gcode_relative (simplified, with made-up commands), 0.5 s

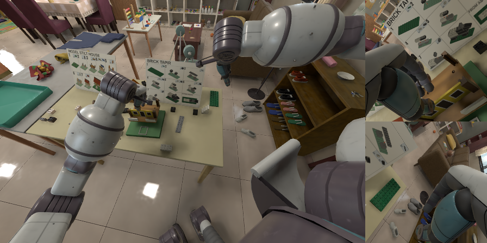R 519 -476 285, -25 -35 -91, 82 -57 0, 14, tips 22 34 153, 23 82 155, 9 54 92. L 681 -59 172, 16 20 -97, -81 59 -1, 13, tips 21 -41 153, 33 -75 154, 9 -75 154. Base. Head -30 55. Camera 187 -36 651, 50 -29 -82, -50 -87 0

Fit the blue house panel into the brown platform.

T1 G91 G1 X0.0 Y0.0 Z0.0 A0.0 B0.0 C0.0 S13.9
T2 G91 G1 X100.3 Y10.0 Z9.2 A-3.9 B3.2 C-2.7 S13.1
